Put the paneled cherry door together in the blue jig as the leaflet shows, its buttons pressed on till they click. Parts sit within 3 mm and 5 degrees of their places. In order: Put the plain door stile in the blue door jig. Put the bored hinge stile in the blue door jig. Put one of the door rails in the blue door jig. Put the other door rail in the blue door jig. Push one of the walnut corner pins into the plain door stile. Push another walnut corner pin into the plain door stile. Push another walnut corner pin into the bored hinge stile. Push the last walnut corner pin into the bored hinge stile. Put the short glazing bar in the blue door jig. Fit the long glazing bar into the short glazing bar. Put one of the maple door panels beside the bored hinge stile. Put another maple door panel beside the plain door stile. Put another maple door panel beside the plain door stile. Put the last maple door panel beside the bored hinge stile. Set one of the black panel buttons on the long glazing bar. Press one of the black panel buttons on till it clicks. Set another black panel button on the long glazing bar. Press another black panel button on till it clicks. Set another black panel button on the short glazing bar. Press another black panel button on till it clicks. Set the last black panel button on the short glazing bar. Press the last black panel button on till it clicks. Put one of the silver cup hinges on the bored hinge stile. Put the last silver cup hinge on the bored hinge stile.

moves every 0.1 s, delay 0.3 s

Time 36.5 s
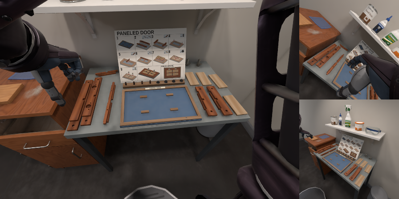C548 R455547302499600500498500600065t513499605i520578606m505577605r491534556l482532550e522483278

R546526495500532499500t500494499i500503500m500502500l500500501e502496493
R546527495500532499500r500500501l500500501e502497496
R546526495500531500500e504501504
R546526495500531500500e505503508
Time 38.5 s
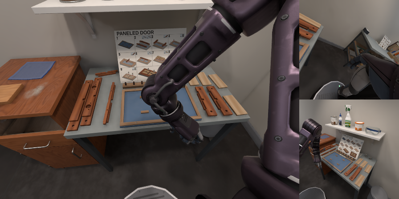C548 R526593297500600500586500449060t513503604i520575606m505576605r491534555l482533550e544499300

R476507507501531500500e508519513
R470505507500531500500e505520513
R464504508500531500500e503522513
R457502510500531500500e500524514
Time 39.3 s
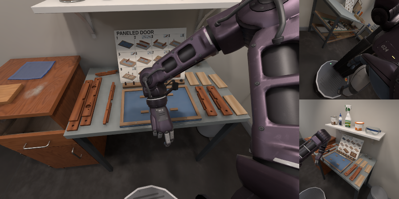C548 R507598303501600500518499402060t513503604i520575606m505576605r491534555l482533550e547515311

R441497512500531501500e479514507
R441497512500531501500e476511505
R440497512501531501500e476513505
R440498512501531501500e476514504
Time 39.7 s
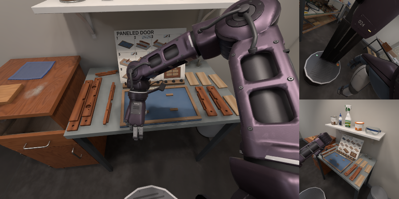C548 R485598307501600499476499403060t513503604i520575606m505576605r491534555l482533550e540522315

R441498511501531500500e472509501
R441497511501531501500
R441497511501531501500
R446497511502528501500
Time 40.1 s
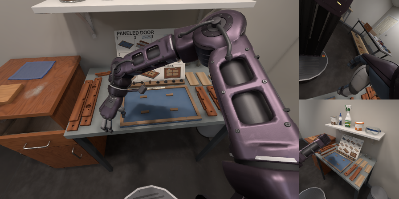C548 R462597313500600499438499422060t513503604i520575606m505576605r491534555l482533550e530526316

R454498509502524500500e469501492
R464498506501519500500e478504494
R475499504501513501500t500502500m500499500e485504496
R492499503501508501500t500505500i500497500m500495500e497500499
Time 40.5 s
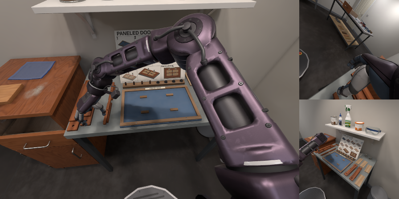C548 R441596317500600499412500452060t513503604i520575606m505576605r491534555l482533550e516526313

R509500503501506500500e512499504
R527501504501506500500i500497500
R541502506501508500500t500501500i500501500m500499500
R552502508500510500500t500509500i500497500m500496500r500500499l500500499
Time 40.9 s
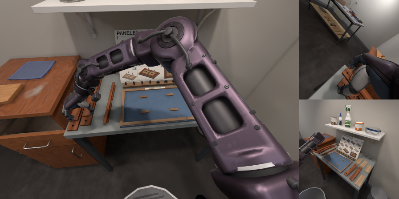C548 R434596319500600499405500468055t513506604i520574606m505573605r491534555l482533550e515526313

R557502509500511500500t500501500i500501500m500499500r500500501l501500500
R558502509500511500500t500509499i500496499m500496499r500500499l500500499
R558502508500511500500t500496500i500499500m500502500r500500501l500500501
R558502508500511499500
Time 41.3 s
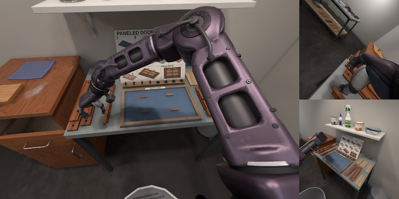C548 R447597322500600500403500477050t513509604i520573606m505570605r491534555l482533550e526522314

R559503509500511499500
R559502509500511499500
R558502509500512500500
R557502509500512499500e549501483
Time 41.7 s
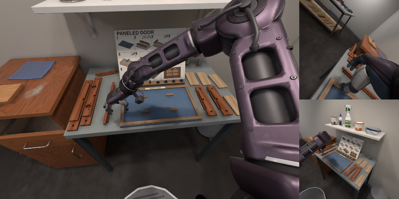C548 R473598326499600500400499494048t513509604i520571606m505570605r492534556l482533550e550516311

R557503509500512499500e552508481
R558503509500511499500e555516478
R559503509500511500500e556522474
R558502509500511499500e554526470
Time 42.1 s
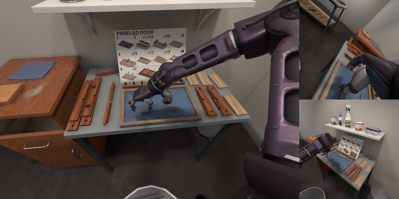C548 R496599330499600500401499510050t513508604i520571606m505571605r492534556l482533550e569516305

R558502509500511499500e548527468
R557502510500512499500e545531465
R557502510500512500500e541536463
R558503510500512499500e536540463
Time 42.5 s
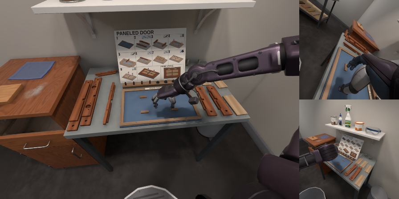C548 R519600334499600500403499525050t513508604i520571606m505571605r492534556l482533550e591526293

R558503509500511499500e528536465
R558503510500511499500e521531469
R558502510500512499500e516527473
R558502510500512499500e512520477
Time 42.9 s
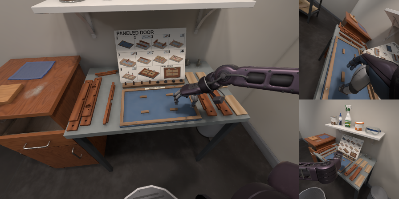C548 R542601338499600500409499541050t513508604i520571606m505571605r492534556l482533550e605540279

R556502509500511499500
R541502507500508500500
R520501503
hold
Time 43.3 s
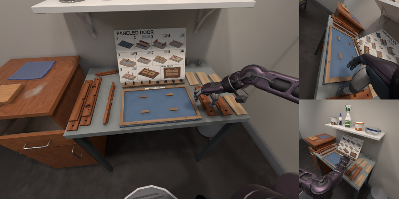C548 R565602342500600500416500555050t513508604i520571606m505571605r492534556l482533550e610548269

R499499500
hold
R501499501500501499500
R512500502500503500500
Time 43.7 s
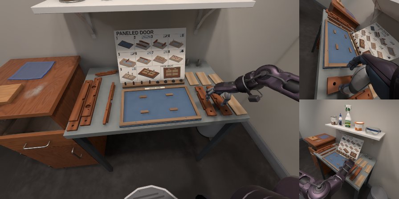C548 R574603343499600500419500559050t513508604i520571606m505571605r492534556l482533550e610549268

R522501504500505500500
R525501504500505500500
R519500503500504500500
R510500501
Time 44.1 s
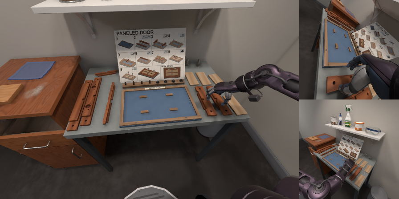C548 R575602344500600500420500560050t513508604i520571606m505571605r492534556l482533550e610549268

hold
hold
hold
hold
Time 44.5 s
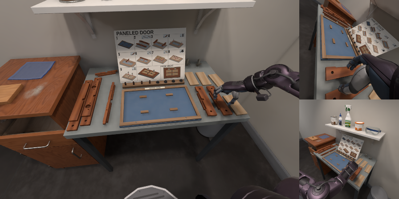C548 R583603345499600500423500564050t513508604i520571606m505571605r492534556l482533550e611550267

hold
R498499499
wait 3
B501501503
B503505511
B505509523
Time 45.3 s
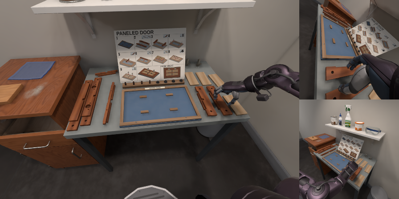C548 R583603345499600500423500564050t513508604i520571606m505571605r492534556l482533550e611550267

B507514535
R497499501 B510518545
B512523554
B514526562
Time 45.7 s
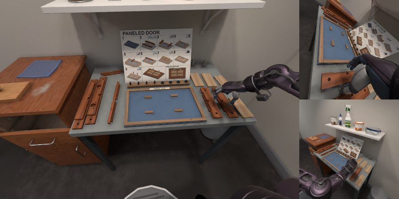C548 R583603345499600500423499564050t513508604i520571606m505571605r492534556l482533550e611550265

B515528569
B515530574
B515532577
B516533580
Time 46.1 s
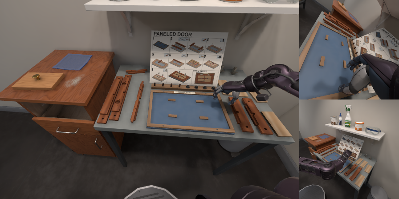C548 R583603345499600500423500564050t513508604i520571606m505571605r492534556l482533550e610550267

B516532578
B517532578
B516531574
B514528568
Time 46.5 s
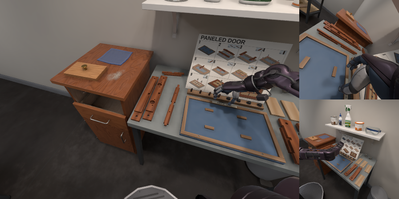C548 R583603345500600500423500564050t513508604i520571606m505571605r492534556l482533550e611550267

B513526562
B511521553
B510518544
B507513533
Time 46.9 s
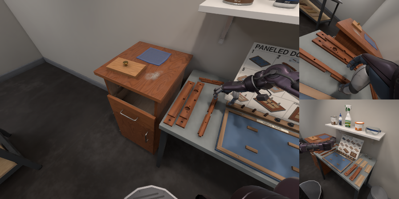C548 R583603345500600500423500564050t513508604i520571606m505571605r492534556l482533550e611549267

B505509522
B502504511
hold
hold
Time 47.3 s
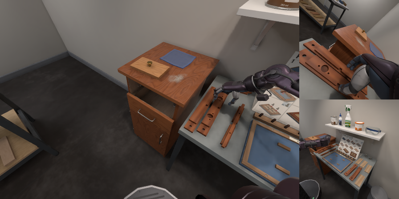C548 R584603345500600500423500564050t513508604i520571606m505571605r492534556l482533550e611550267

hold
hold
R494507502
R490515505
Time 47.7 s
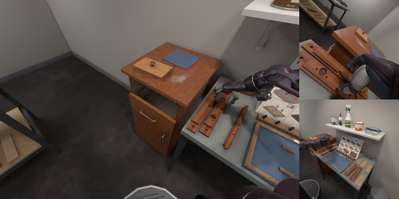C548 R583603345499600500423500564050t513508604i520571606m505571605r492534556l482533550e610550267

R484521510
R481522514
R483518513
R488512509
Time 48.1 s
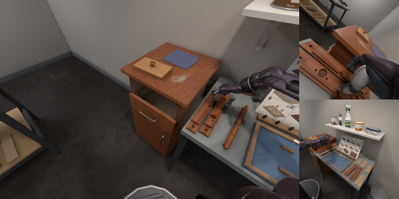C548 R580608347499600500423500564050t513508604i520571606m505571605r492534556l482533550e609549270

R494505503
hold
R499500499
hold
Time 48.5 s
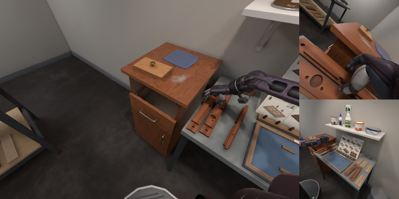C548 R575613351499600500423500564050t513508604i520571606m505571605r492534556l482533550e607549276

hold
R495504503
R492508506500499500500
R491513507
R492515506
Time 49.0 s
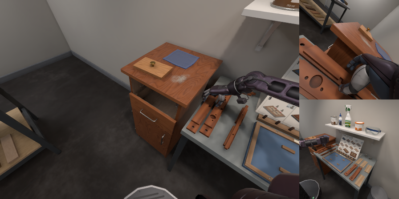C548 R575614351499600500423500564050t513508604i520571606m505571605r492534556l482533550e607549277

R495514504
R497510501t500505500i500496500m500495500
R499506499
Rt500505500i500496500m500495500
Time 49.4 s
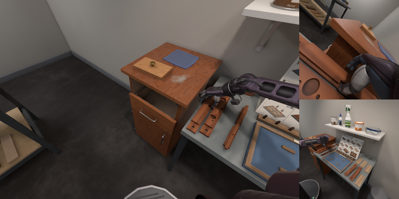C548 R572620354499600500423500564050t513508604i520571606m505571605r492534556l482533550e604550281

Rt500504500i500495500m500495500
Rt500504500i500495500m500495500
Rt500504500i500494500m500495500
Rt500504500i500494500m500495500
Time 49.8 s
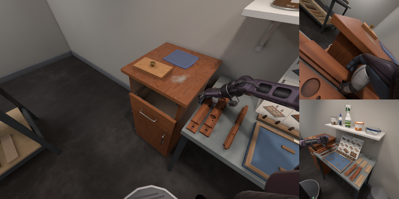C548 R572621354499600500423500564040t513513604i519566606m505565605r492534556l482533550e604550282

Rt500504500i500494500m500497500
Rt500505500i500499500m500500499
Rt500505500m500501500
Rt500506500i500500499
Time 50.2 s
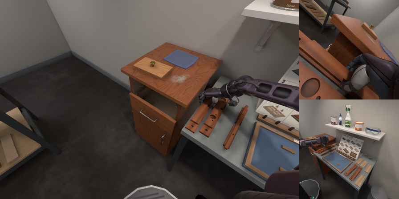C548 R572621354500600500423500564031t513516605i520560606m505561605r492534556l482533550e604550282

Rt500506500
Rt500506500
Rt500507500
Rt500507500
Rt500507499
Rt500507498i500497500m500496499r500500499l501500499
Rt501513496i500494499m500493498r500500497l501500498
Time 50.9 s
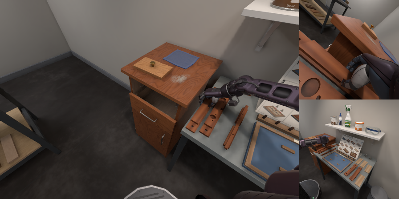C548 R572621354500600500423500564028t513520605i520561605m505561606r492534556l482533550e604550282

Rt501517495i499491498m500491497
Rl501500498
Rr500500498l501500498
R499499500r500500498
R499496500r500500498l500500498
R499488500
R501480497r500500498l500500498
R514472486
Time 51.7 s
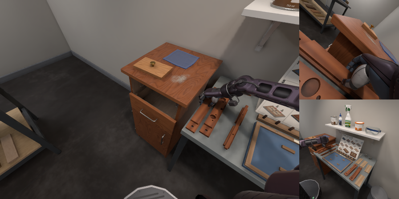C548 R572621354500600500423500564025t512522605i520560605m505560605r492534552l483533547e604550282

R528469472500498500500
R536473459500492500500t502516495r500501498l500501499
R535481451500485500500
R531490447500478500500
